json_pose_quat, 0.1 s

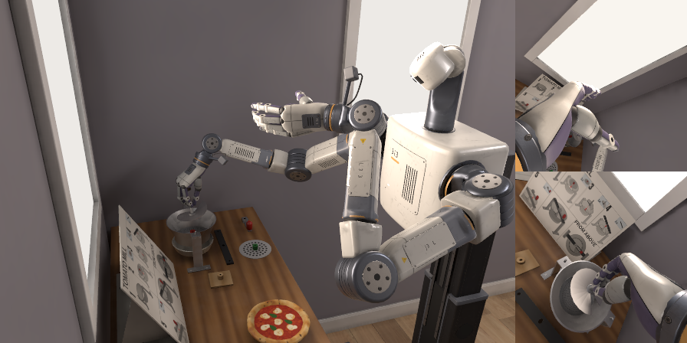R 635 -478 200, -1 1 -100, 93 37 0, 1, tips 15 37 125, 23 52 125, 6 53 125, -10 43 56, -22 42 51. L 463 -58 670, 20 -98 4, -97 -19 17, 96, tips 15 12 123, 21 -106 124, 4 -106 125, -13 -107 122, -28 -104 102. Camera 792 916 965, -25 -87 -42, -96 27 0
{"right": {"position": [0.635, -0.478, 0.200], "rotation": [0.006, -0.563, -0.826, -0.003], "gripper": 0.001, "thumb": [0.015, 0.037, 0.125], "index": [0.023, 0.052, 0.125], "middle": [0.006, 0.053, 0.125], "ring": [-0.010, 0.043, 0.056], "little": [-0.022, 0.042, 0.051]}, "left": {"position": [0.463, -0.058, 0.670], "rotation": [0.501, 0.572, -0.392, 0.517], "gripper": 0.096, "thumb": [0.015, 0.012, 0.123], "index": [0.021, -0.106, 0.124], "middle": [0.004, -0.106, 0.125], "ring": [-0.013, -0.107, 0.122], "little": [-0.028, -0.104, 0.102]}}

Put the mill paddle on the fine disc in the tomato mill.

{"right": {"position": [0.635, -0.482, 0.191], "rotation": [0.002, -0.563, -0.827, -0.002], "gripper": 0.000, "thumb": [0.014, 0.045, 0.122], "index": [0.022, 0.049, 0.124], "middle": [0.006, 0.049, 0.123], "ring": [-0.011, 0.042, 0.057], "little": [-0.021, 0.042, 0.052]}, "left": {"position": [0.463, -0.057, 0.670], "rotation": [0.502, 0.572, -0.392, 0.517]}}
